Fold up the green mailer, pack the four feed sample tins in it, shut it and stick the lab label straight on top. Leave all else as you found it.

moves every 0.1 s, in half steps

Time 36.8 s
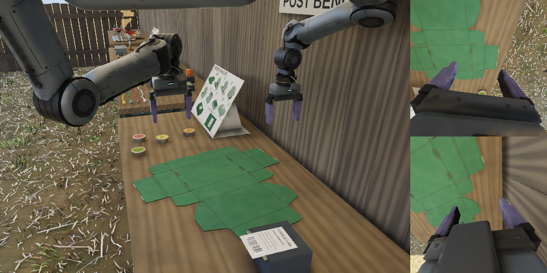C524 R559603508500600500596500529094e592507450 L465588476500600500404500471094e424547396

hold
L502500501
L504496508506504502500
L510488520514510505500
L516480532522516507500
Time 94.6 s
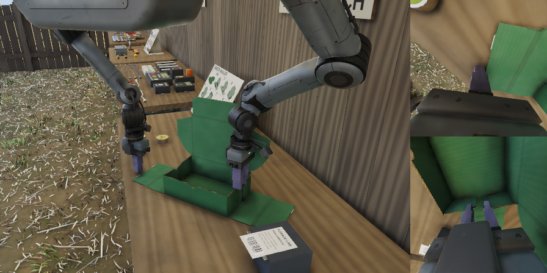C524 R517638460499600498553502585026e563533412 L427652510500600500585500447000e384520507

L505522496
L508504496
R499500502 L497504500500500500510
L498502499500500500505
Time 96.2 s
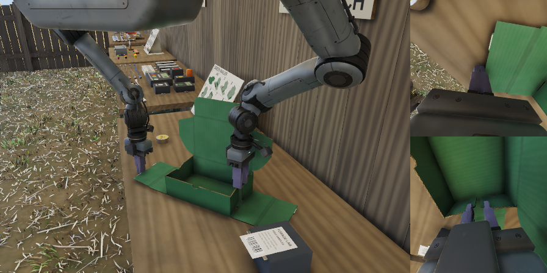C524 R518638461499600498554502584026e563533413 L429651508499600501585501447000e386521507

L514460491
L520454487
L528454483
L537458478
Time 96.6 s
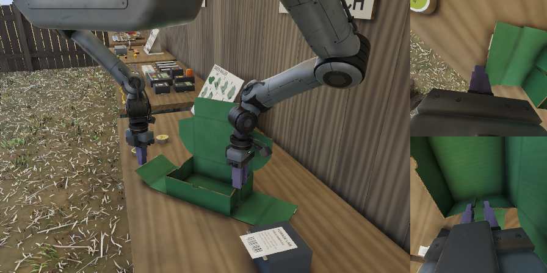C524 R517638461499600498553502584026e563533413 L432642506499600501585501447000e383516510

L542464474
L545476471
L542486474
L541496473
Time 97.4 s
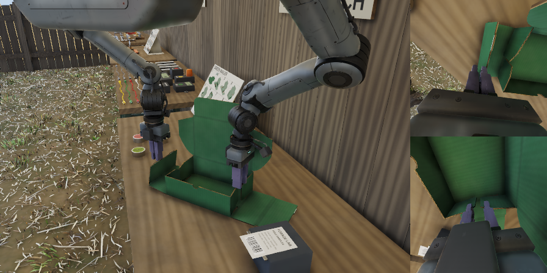C524 R517638461499600499553502585026e562533413 L448632497500600501585500447015e391516511

L527474481500500500540e521490509
L527480481498500499540
L522488481497500498540
L522494481495500494531
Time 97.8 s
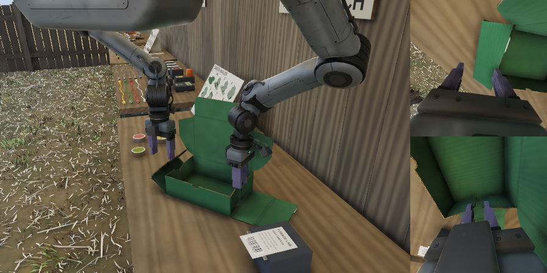C524 R517638461499600499553502585026e563533413 L453628494501600500585499447066e394515512

L522502484493500490500
L522510487491500483500
L521516486487500480500
L525524481486500479500
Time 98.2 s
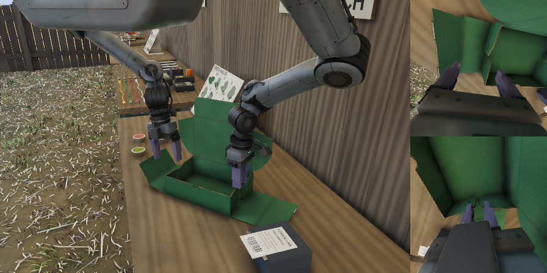C524 R517638461499600499553502585026e563533413 L459631490514599491583484447082e391516511

L529530479487500478500
L525534481489500479500
L520528487491500483500
L510514493494500491500
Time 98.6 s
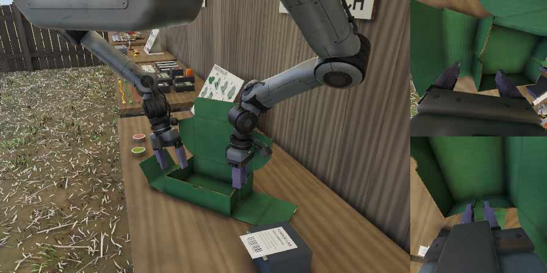C524 R517638461499600499553502585026e563533413 L464637487527595483580468449082e389521508

L502504497
hold
L498500499500500500474
hold
hold
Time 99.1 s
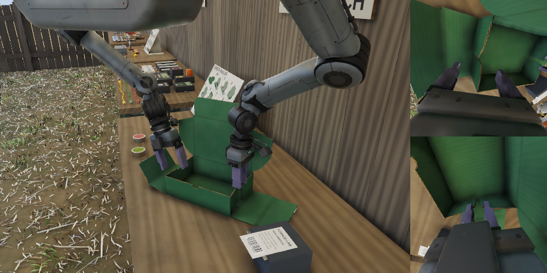C524 R517638461499600499553502585026e563533413 L464637487528595483580468449082e389521508

hold
hold
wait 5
L500502497
L499504494
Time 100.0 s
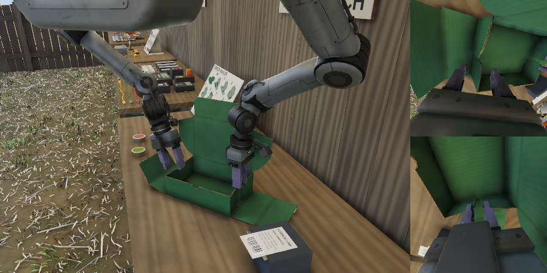C524 R517638461499600499553502585026e563533413 L464637487528595483580468449056e389521508

hold
hold
hold
L484464508500498503460
L464434521502498504460
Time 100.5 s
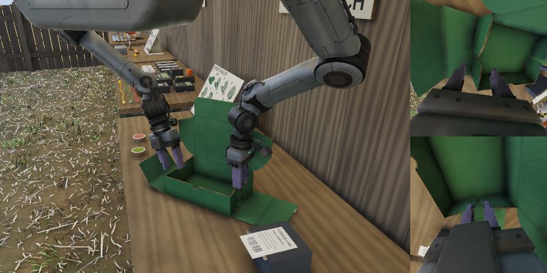C524 R518638461499600499553502585026e562533413 L463634487527595483580468450056e387520508

L440446540508500513460
L423474545511500521500
L417490550515498524500
L413504552515498524500e487476508
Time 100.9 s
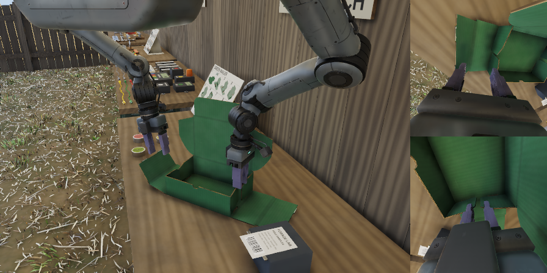C524 R518638461499600498553502584026e563533413 L450626495517598490583480448056e379511511

L419522547513498525500
L430540540511498521460
L460556520506500512500
L489560504
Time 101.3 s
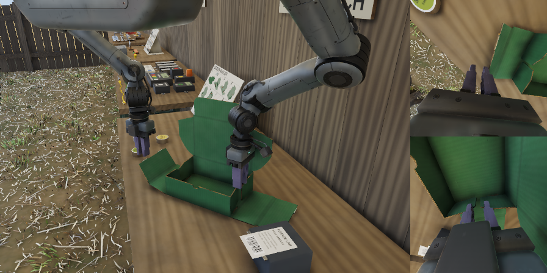C524 R518638461499600498553502585026e563533413 L434633505501600499586499449016e380512511

L514538488502500501500
L527508481
L534492478
L537488478
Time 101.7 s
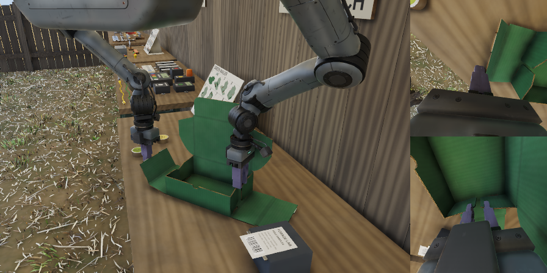C524 R517638461499600498553502584026e563533413 L439638502500600500586500449000e385516510

L538488476
L539488475500500500540
L535486477500500500540
L535482477500500500540
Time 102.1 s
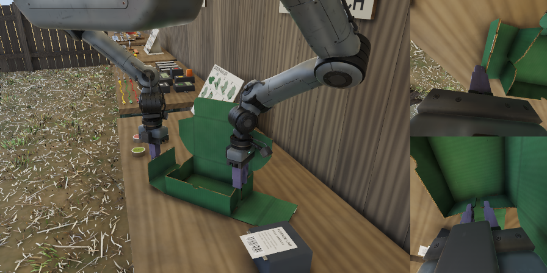C524 R517638461499600498553502585026e562533413 L447635497500600500586500449002e390517510

L530478480500500500540
L529476482498500499540
L524480485500500500540
L521486486500500500537
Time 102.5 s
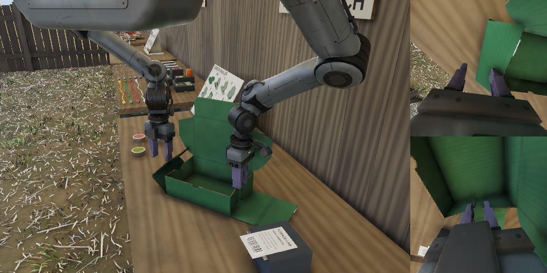C524 R518638461499600499553502585026e563533413 L453630494500600500586500448059e394517511

L521492486496500495500
L521498486493500490500e496496502
L520506487492500484500
L524512485490500480500
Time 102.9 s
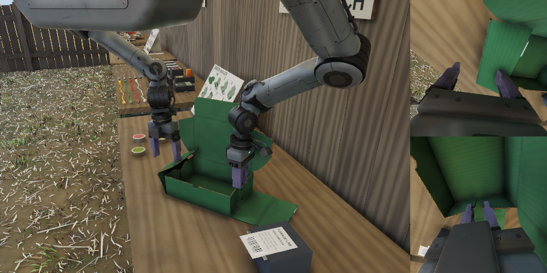C524 R517638461499600498553502585026e563533413 L458630491507600496585492449082e393517511

L526522482486500479500
L529528479486500479500
L526530482489500479500
L522528484490500480500
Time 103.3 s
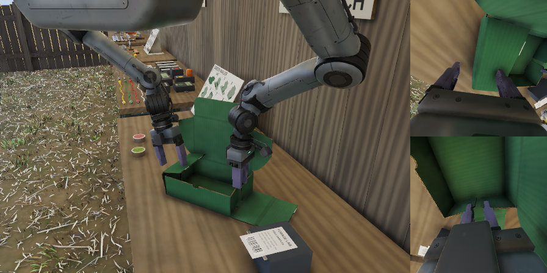C524 R517638461499600498553502585026e563533413 L464635487523596486582473450082e390521508

L512518491494500488500
hold
hold
L498502499500500500474
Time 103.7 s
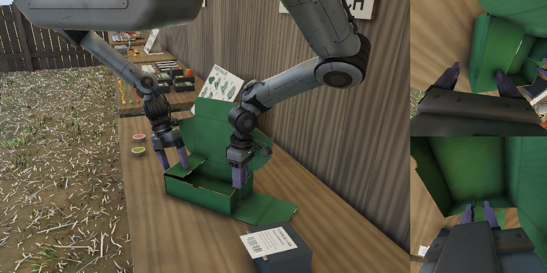C524 R517638461499600498553502585026e563533413 L465637486528594483581467451082e389522507

hold
hold
hold
hold
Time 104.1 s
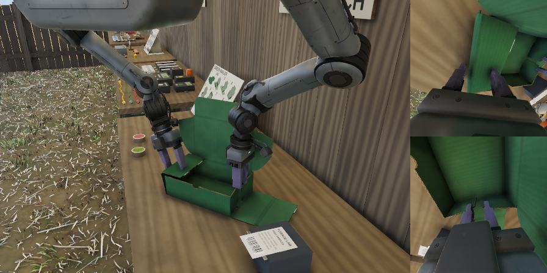C524 R517638461499600498553502585026e563533413 L465637486529594483581467451056e389522507

hold
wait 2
L517502488504500508500
L533502480509500514500
L531512486519500517500
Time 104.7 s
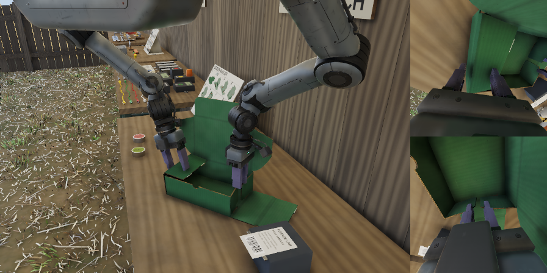C524 R517638461499600499553502585026e562533413 L469637484524596486582472450056e394523507

L513526502528498519500
L506534509532496517500
L503536512533496513500
L497534518532498504500
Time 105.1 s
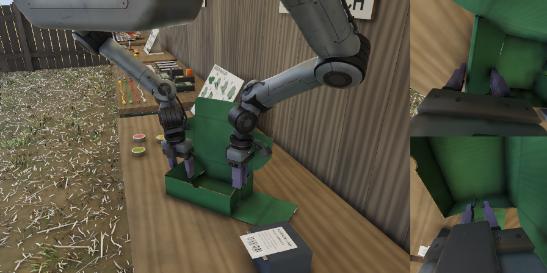C524 R517638461499600499553502585026e562533413 L471643486512599509585494448056e406528504

L491530521528498496460
L487526523524498491460
L487518520520500490460
L490508513512500494500
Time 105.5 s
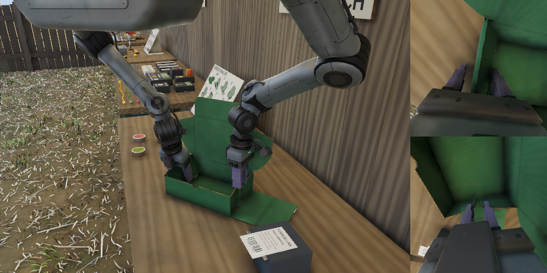C524 R517638461499600499553502585026e563533413 L469649491517595527585499448056e405531502

hold
L499498502502500501460
L492498504502500501467
L492496504
